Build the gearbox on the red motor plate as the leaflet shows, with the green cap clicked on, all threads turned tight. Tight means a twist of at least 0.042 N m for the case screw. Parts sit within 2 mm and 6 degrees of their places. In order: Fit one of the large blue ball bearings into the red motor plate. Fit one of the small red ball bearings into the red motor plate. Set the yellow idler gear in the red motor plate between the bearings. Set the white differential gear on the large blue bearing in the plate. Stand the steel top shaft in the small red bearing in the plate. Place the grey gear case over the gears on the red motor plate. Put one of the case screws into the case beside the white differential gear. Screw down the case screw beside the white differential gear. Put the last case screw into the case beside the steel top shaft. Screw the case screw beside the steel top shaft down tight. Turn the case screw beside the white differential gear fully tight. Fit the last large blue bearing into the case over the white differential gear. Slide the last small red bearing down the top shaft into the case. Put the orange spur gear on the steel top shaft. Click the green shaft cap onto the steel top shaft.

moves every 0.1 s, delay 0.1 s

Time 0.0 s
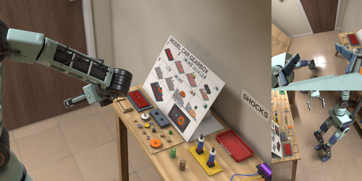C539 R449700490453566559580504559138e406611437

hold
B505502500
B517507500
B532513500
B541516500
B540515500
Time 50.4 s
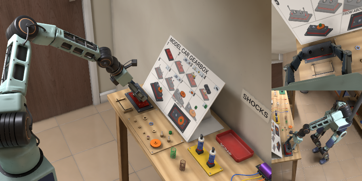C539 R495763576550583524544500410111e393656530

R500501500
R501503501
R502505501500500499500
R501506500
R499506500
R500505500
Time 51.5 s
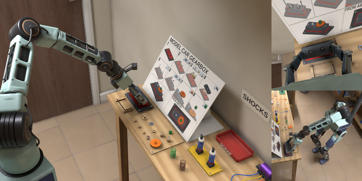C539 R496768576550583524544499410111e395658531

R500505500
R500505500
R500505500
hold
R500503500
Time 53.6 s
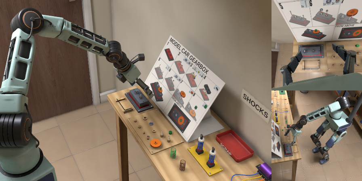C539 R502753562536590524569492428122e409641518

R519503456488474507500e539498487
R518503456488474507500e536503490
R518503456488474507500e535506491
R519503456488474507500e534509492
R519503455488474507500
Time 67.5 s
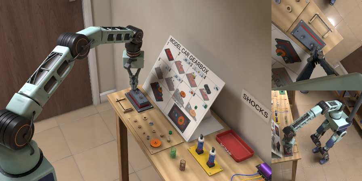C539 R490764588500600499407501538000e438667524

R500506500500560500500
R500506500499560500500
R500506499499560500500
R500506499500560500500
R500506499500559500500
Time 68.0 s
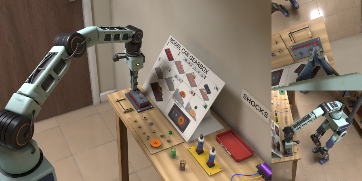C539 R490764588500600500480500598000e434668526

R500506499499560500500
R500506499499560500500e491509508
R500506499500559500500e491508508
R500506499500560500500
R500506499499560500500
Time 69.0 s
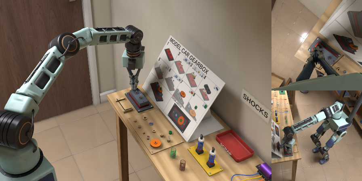C539 R491764588501600500593499462000e427673531

R500506499499514501500
hold
hold
R500502500499493500500
R500498500499482500500
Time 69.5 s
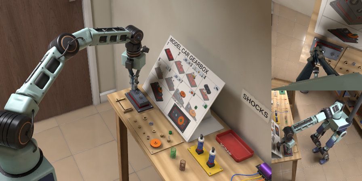C539 R491764588500600499590499456000e427674531

R500498500500465500500
R500498500501450500500e502494498
R500499500500443500500
R500500500500441500500
R500500500500440500500
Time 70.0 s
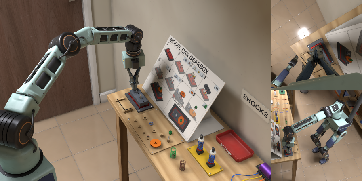C539 R491764588501600499585500552000e429671529

R500500500500440500500
R500500500500440500500
R500500500500440501500e506499497
R500499500500440501500
R499500500500441500500
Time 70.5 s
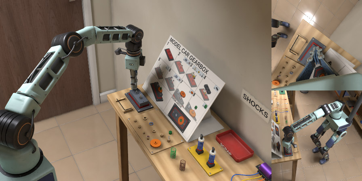C539 R491764588500600499501501600000e433669527

R500500500500441500500
R500501500500440500500
R500501500500440500500
R500499500500441500500
R500499500500440500500
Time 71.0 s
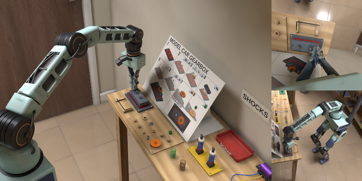C539 R490764588500600499411500545000e437667524

R501500500500440500500
R500501500500440500500
R500500500500441500500
R500500500500440500500
R500500500500441500500
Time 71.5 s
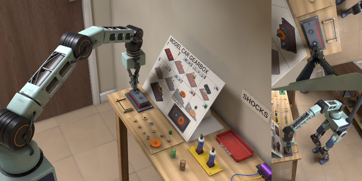C539 R490764588500600499428500430000e441666521

R500500500500440500500e506501498
R500500500500441500500
R500500500500440500500
R500500500500442500500
R500501500500447500500
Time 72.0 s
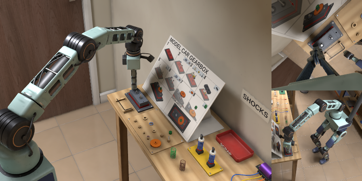C539 R490764588500600499520499402000e445666518

R500503500500455500500
R500505500500484500500
R499506500500513500500
R499506499500537500500
R499506500500552501500
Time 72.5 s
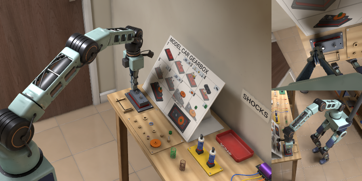C539 R490764588501600500532500405000e446666517

R499506500499558501500
R499506500499559500500
R499506500500560500500
R499506500500560500500
R500506500499560501500e488505509
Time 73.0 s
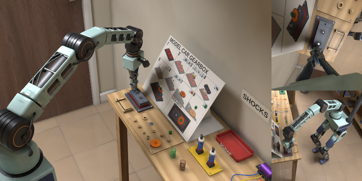C539 R490764588500600500431500428000e442666520

R500506500499559500500e489505509
R500506500499560500500e490504507
R500506500500560500500
R500506500500560500500
R500506500499560500500
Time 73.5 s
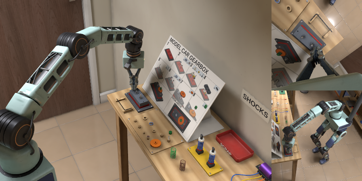C539 R490764588500600500407500538000e437667524

R500506500499560500500
R500506500500560500500
R500506500500560500500
R501506500499559500500
R501506499499559500500
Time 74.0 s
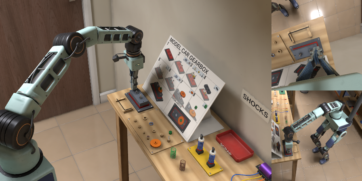C539 R490764588500600499491501600000e434669526

R501506499500560500500
R500506499500560500500
R500506499499559500500
R500506499499560500500e491510508
R500506499499559500500
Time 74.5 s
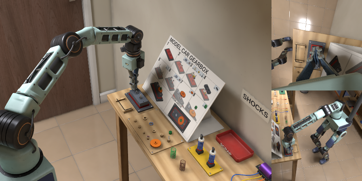C539 R490764588500600500578500562000e430671529

R500506499499559500500
R500506499499559500500
R500506499499559500500
R500506499500556500500
R500506499500535500500
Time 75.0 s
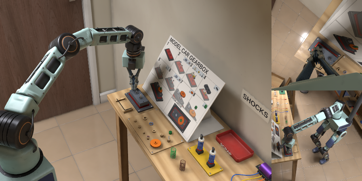C539 R491764588501600500590500456000e427674531

R500506499499514500500
hold
hold
R500502499500493501500
R500498499500482501500
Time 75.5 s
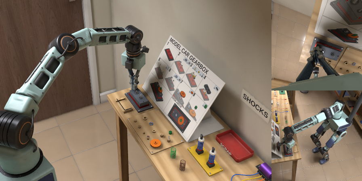C539 R491764588500600499591500459000e427674531

R500498500499465500500
R500498501500450500500e502498498
R500499500500442500500
R500500499500441500500
R500500500500441500500
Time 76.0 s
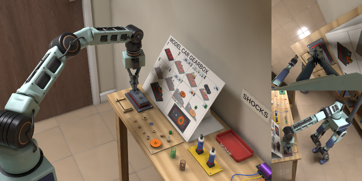C539 R491764588500600499591500542000e429672529

R500500501500440500500
R500500501500440500500
R500500500500440501500
R500500499500441501500
R500499500500441500500
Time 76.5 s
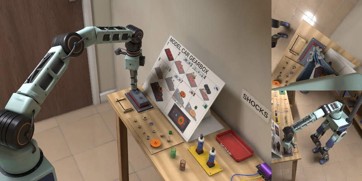C539 R491764588500600499500501600000e433669527

R500500500500441500500e504497497
R500500500500440500500
R500501500500441500500
R500500500500440500500
R500500500500440501500
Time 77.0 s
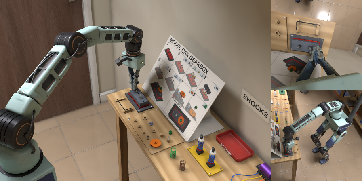C539 R490764588500600499406501534000e436667524

R500500500500441501500
R500500500500441500500
R500500500500441500500
R500500500500440500500
R500500500500440500500
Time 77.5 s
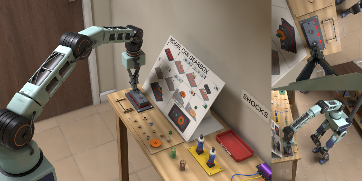C539 R490764588500600499421500439000e441666521

R500500500500440500500e505500496
R500500500500442500500
R500500500500440500500
R500500500500441500500
R500501500500446500500
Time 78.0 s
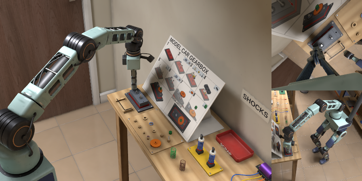C539 R490764588500600499520499402000e445666518

R500503500500456501500
R500505500500483501500
R500506500500513500500
R499506500500537500500
R499506500500552500500
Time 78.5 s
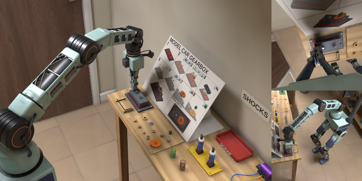C539 R490765588500600500532500405000e446667518

R500506500500559500500
R500506500499560500500
R500506500499559500500e489503509
R500506500499560500500e489503508
R500506500500560500500e490502507
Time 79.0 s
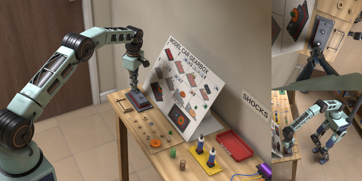C539 R490765588500600499431500427000e441667521

R500506500500560500500
R500506500499559500500
R500506500499559500500
R500506500500559500500
R500506499500559500500
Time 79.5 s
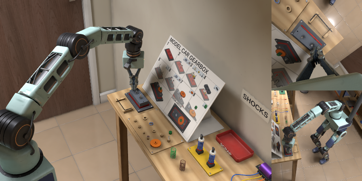C539 R490765588500600500404500528000e437667524

R500506500499559500500
R500506500499559500500
R500506499500559500500
R500506499500559500500
R500506499499560500500
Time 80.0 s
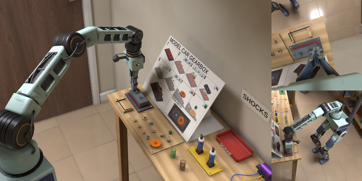C539 R490765588500600500481500598000e434669526

R500506499499559500500e491508508
R500506499500560500500e491507508
R500506499500560500500e492507507
R500506499499560500500
R500506499499560500500
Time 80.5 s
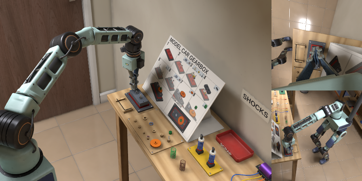C539 R490765588500600500578500562000e429672529

R500506499499558500500
R500506499500559500500
R500506499500560500500
R500506499499555500500
R500506499499535501500
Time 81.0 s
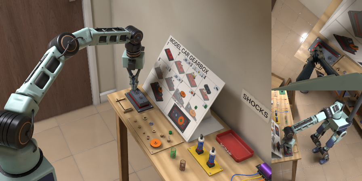C539 R491765588501600499590499457000e427674531

R500506499499514500500
hold
hold
R500502500500493501500
R500498500500482501500
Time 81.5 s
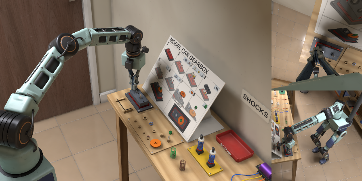C539 R491765588500600499590499456000e427674531

R500498500500465500500e500497499
R500498500500450500500
R500499500500443500500
R501499500500441500500
R500500500500440500500
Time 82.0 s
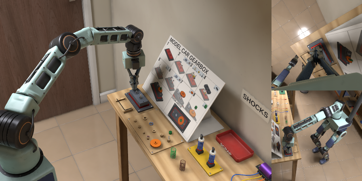C539 R491764588500600499591500542000e429672529

R500500501500440500500
R500500500500440500500
R500500500500441500500e504497497
R500500500500441501500
R500500500500441501500
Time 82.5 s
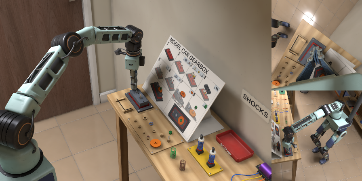C539 R491764588500600499501501600000e432670527

R500500500500441500500
R500500499500441500500
R499500500500440500500
R500500500500441500500
R500500500500440500500
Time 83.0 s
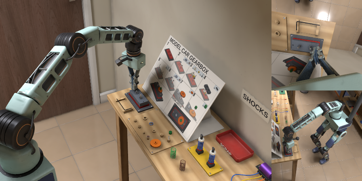C539 R490764588500600499411501545000e436667524

R501500500500440500500e506498496
R500500500500441501500
R499501500500441500500
R500501500500440500500
R500500500500440500500
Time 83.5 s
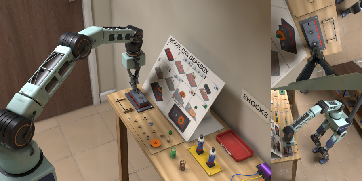C539 R490764588500600499421500438000e441666521

R500500500500441500500
R500500500500440500500
R500500500500441500500
R500500500500441500500
R500501500500445500500
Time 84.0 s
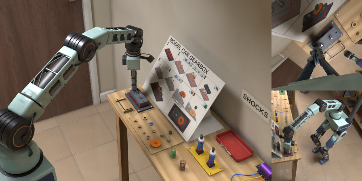C539 R490764588500600499521499402000e445666518

R500502500500456500500e504502499
R500505500500484500500
R499506500500513500500
R499506499500537500500
R500506500500552501500
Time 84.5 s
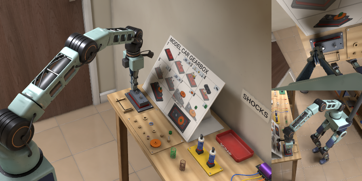C539 R490765588501600500531500405000e445666518

R500506500500558501500
R500506500499560500500
R500506500499560500500
R500506500499559500500
R500506500500560500500
